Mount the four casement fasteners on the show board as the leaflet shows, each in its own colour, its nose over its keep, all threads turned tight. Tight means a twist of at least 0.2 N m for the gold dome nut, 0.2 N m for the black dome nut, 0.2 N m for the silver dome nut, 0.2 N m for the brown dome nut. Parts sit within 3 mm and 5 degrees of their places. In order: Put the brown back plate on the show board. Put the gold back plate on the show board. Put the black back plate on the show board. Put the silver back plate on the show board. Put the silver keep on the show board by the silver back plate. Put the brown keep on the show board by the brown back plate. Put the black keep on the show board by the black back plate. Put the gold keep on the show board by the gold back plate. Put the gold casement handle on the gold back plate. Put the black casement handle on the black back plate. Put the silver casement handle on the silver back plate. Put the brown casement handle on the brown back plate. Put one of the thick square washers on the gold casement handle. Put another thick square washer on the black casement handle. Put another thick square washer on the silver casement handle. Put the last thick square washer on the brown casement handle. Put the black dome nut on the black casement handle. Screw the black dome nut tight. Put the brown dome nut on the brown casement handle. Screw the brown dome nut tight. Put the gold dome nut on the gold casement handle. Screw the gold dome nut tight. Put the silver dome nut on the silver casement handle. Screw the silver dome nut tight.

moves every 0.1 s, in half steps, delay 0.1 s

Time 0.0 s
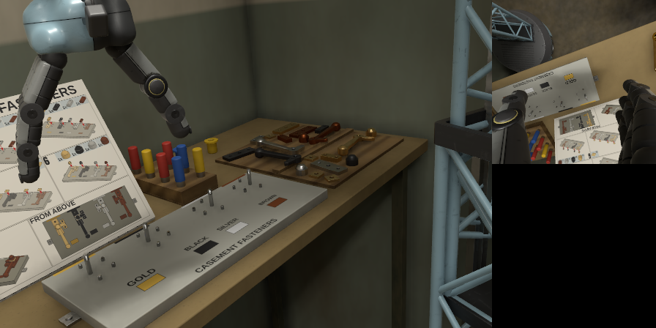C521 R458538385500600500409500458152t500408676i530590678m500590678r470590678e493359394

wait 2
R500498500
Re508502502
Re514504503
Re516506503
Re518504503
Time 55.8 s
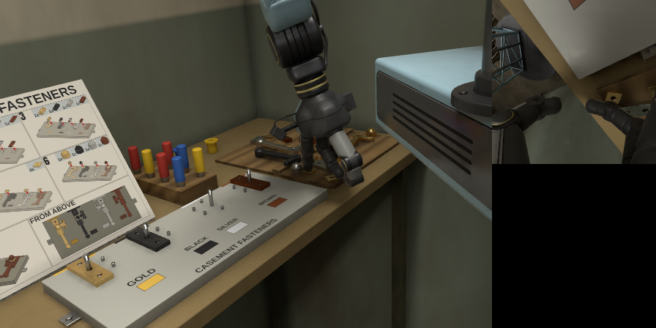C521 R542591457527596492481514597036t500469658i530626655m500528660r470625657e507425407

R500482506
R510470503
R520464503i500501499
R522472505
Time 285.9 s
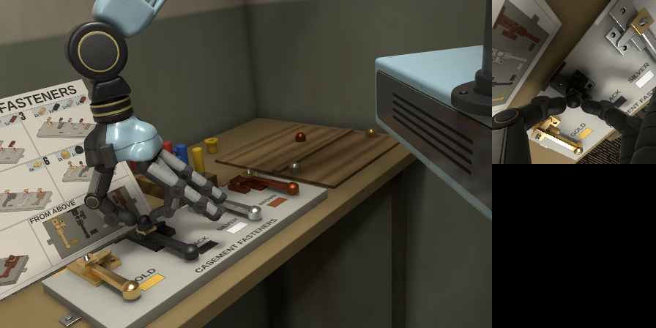C521 R454585422507600500599493509019t500477658i530625657m500520660r470625656e533445455

R500502496502474500500t500501499m500498499
Rt500503498i500497502m500494497r500496504
R500500500t500506497i500493506m500490495r500493506
Rt500508496i500493506m500486493r500493506
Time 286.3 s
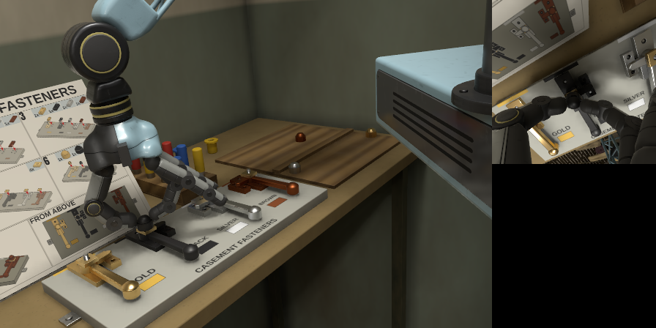C521 R454585422507600502595493529019t500477658i530622659m500519660r470623659e534446456

Rt500514493i500492506m500478487r500492506
Rt500518489i500492506m500471481r500492506
Ri500492506r500492506
R500500500500502500500t500519489i500492505m500469480r500492505
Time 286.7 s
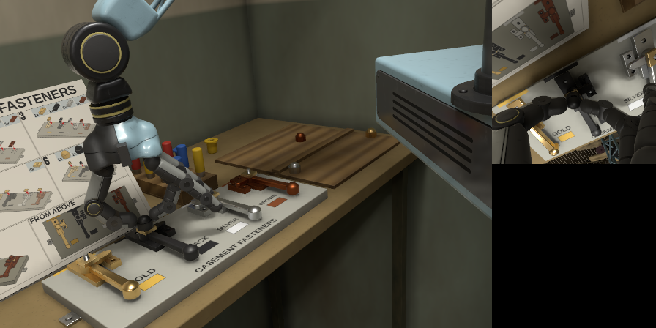C521 R454585422507600502596493529018t500478658i530613666m500520660r470613666e534446456

R500500500500512500500i500492505r500492505
R500500500500526500500r500493504
R500500500500534500500i500494503r500493504
R500500500500536500500
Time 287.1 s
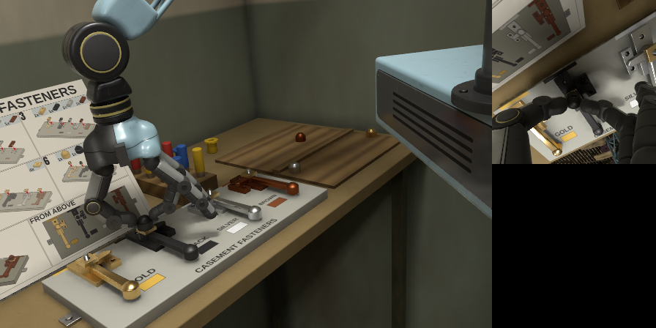C521 R454585422507600502598493518018t500478658i530605672m500519661r470604672e533445455

R500502500500536500500i500495502m500469479r500495502
R500502500500534500500i500495502
R500502500500526500500i500495502r500497501
R500502500500518500500i500496502r500497501
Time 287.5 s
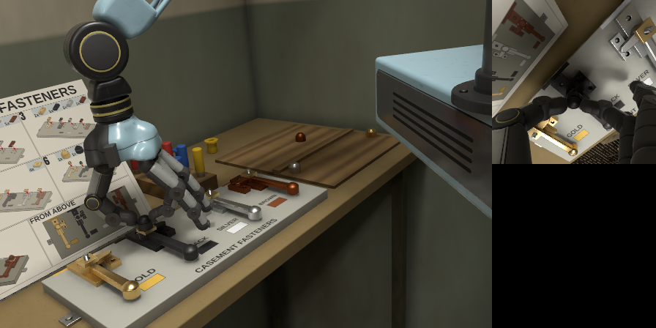C521 R454585422507600500600493494018t500478658i530598675m500519661r470598675e533443454

R500500500500514500500
R500500500500496500500
R500500500500490500500
hold
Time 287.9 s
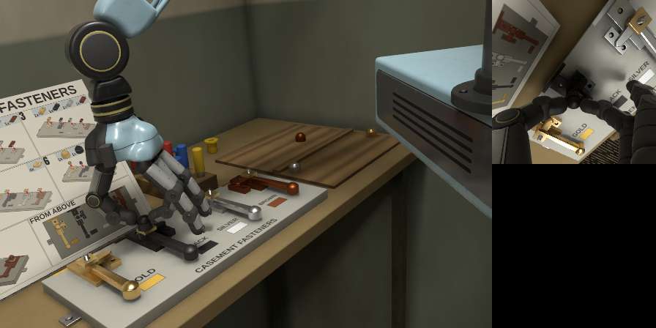C521 R454585422507600500599493492018t500478658i530595676m500519661r470595676e533443454

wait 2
Rt500510495m500483491
Rt500499500m500499500
Rm500501500
Rt500499500
Rt500498500m500502500
Rm500502500
Rt500498500m500502500
Rt500499500i500514493r500513493
R504494502500504500500t500498500i500517491m500503500r500517491
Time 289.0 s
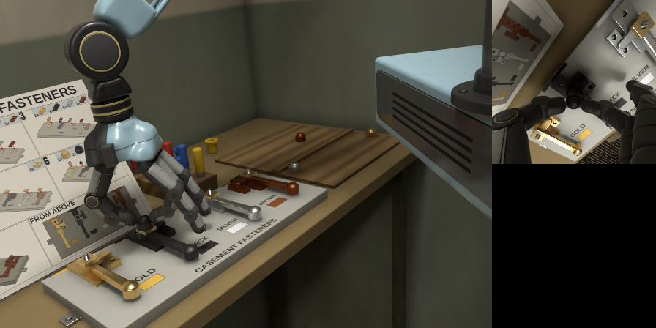C521 R454585422507600500599493493023t500476658i530595676m500522661r470596676e533443454

R511482509500510500500t500496500i500517490m500504499r500517490
R527476524500524500500t500497500i500515490r500515490
R545480543500538500500i500513490r500513490
R564488562500554500500i500509492
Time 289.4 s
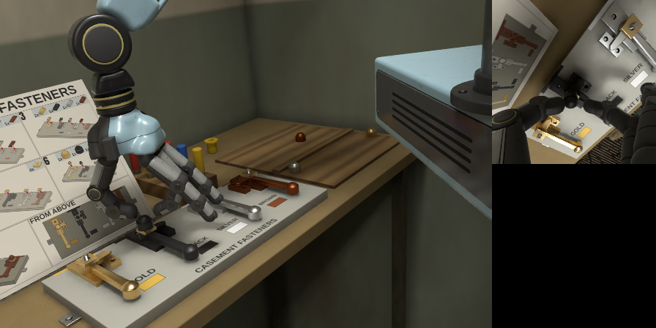C521 R457582425507600499598493481029t500473658i530617664m500525660r470617663e538438455

R581492577500566500500i500505495r500505496
R593496586498574500500i500503497
R597498592498578500500r500501499
R594500596500580500500
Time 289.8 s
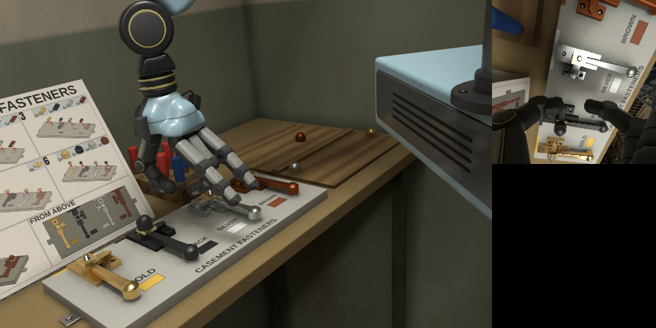C521 R474581441505600496578493438030t500472658i530624657m500526660r470625657e554430458

R592502596500580498500
R588502600500580498500r500503497
R586504605500580500500
R580504607500580500500
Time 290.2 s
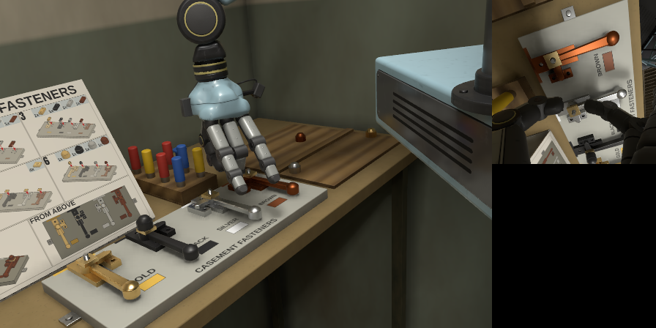C521 R492581461502600494532493405030t500472658i530624657m500526660r470622660e567425459

R575506609500578500500
R571506613500578500500
R569508614500580500500
R565508616500580500500
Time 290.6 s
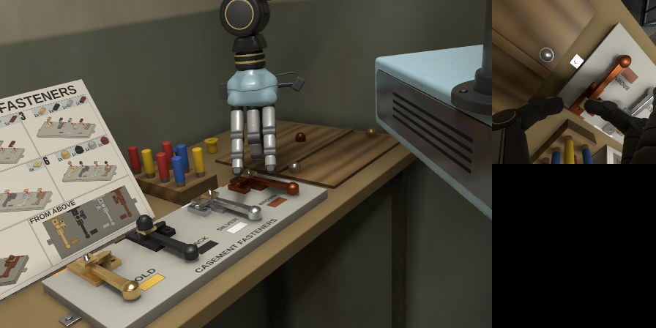C521 R507582484498600493476493403030t500472658i530624657m500526660r470622659e578425462

R561508616500578500500
R559508618502578500500
R559510618502580500500
R553510615502576500500
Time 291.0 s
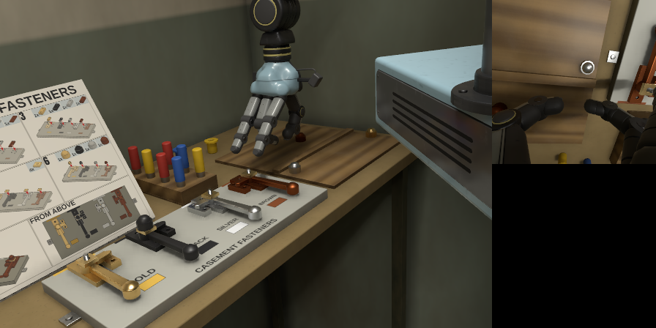C521 R519584508495600495427492432030t500472658i530624657m500526660r470622659e583429466

R549510609500572500500
R542508597502564500500
R537506580502554498500
R528504562502542498500
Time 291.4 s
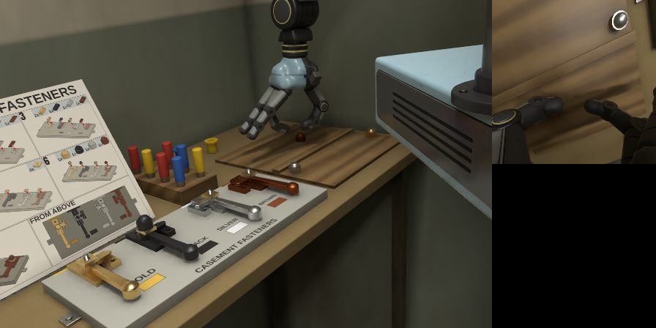C521 R529586529493600498404492475030t500472658i530624657m500526660r470622659e584434469

R521504545502530500500
R512502529502518500500
R507500514502508500500
hold
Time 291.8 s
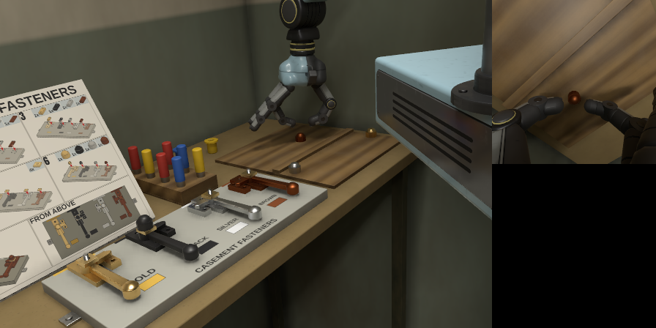C521 R533587538493600499400493494030t500472658i530624657m500526660r470622659e584436471

R500500500500500500500
R500500500
hold
hold
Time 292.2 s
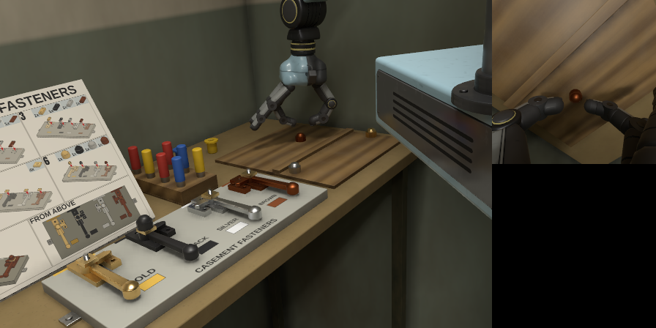C521 R532587538493600499400493495030t500472658i530624657m500526660r470622659e584437471

R496500504500514500500
R494500508500528500500
R491500509500534500500
R493502510500534500500
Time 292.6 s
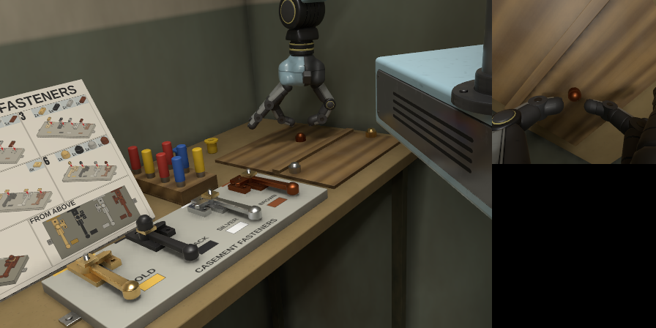C521 R531587539493600500401493510030t500472658i530624657m500526660r470622659e581437470

R496500508500524500500
hold
R500500500502502500500
hold
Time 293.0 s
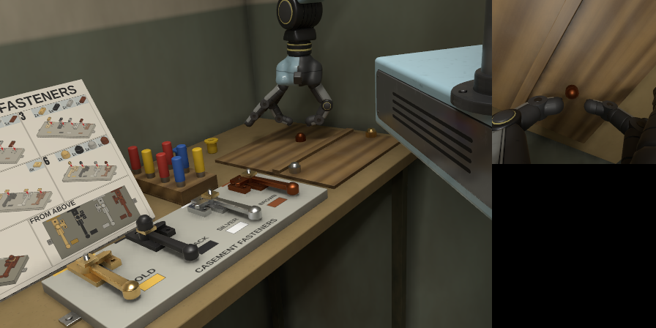C521 R531587540493600501402493521030t500472658i530624657m500526660r470622659e579437470

R500500498500500500500
hold
hold
R500512500
